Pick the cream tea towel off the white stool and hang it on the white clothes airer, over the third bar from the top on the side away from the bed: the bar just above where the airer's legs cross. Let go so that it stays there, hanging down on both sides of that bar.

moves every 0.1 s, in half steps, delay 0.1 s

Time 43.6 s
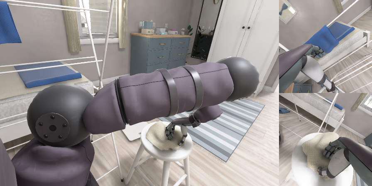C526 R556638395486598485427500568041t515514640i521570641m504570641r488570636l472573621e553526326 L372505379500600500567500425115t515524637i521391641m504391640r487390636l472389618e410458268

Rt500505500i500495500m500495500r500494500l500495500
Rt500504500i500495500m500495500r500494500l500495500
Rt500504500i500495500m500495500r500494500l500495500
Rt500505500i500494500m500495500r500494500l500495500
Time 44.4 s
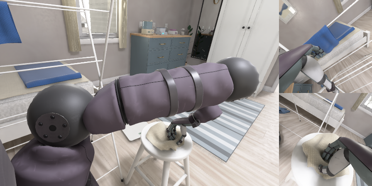C526 R556638395486598485427500568022t515521640i521558641m504559641r487556637l472560621e553526326 L372505379500600500567500425115t515524637i521391641m504391640r487390636l472389618e410458268

Rt500506500i500495500r500494500l500495500
R501502496t500501500i500494500m500499500r500495500l500495500
R501504496i500493499m500501499r500495500l500495500
Ri500493499r500494499l500495500
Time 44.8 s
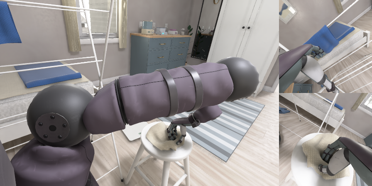C526 R556638395486598485427500568019t515521641i521553642m504556641r487551636l472554621e553526326 L372505379500600500567500425115t515524637i521391641m504391640r487390636l472389618e410458268

Ri499492499r500494500l500494500
Rt500508498i499496498m500500501r500499499l500499500
Rt500517497i499493496m500498500r501500499
Rt501524494i498489494m500496499
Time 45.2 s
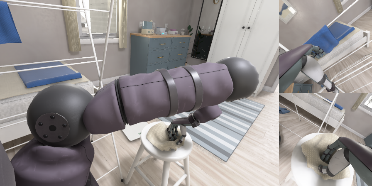C526 R556638395486598485427500568018t515521640i521550642m504556640r487548636l472549621e553526326 L372505379500600500567500425115t515524637i521391641m504391640r487390636l472389618e410458268

Rt501524494r501497499
Ri498488495m500495499r500498499l500499500
Ri499487495
Rt501520494
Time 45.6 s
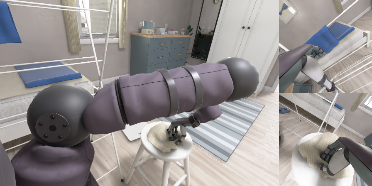C526 R556639395486598485427500568009t515527639i521550641m504552639r487548636l472550621e553526326 L372505379500600500567500425115t515524637i521391641m504391640r487390636l472389618e410458268

Rm500498499l500499500
Rt501521494i498487495l500498500
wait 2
Ri498486495m500498500
R500496500
R500484498i499486494m500497499
R500470498t502522494i499486494l500499500
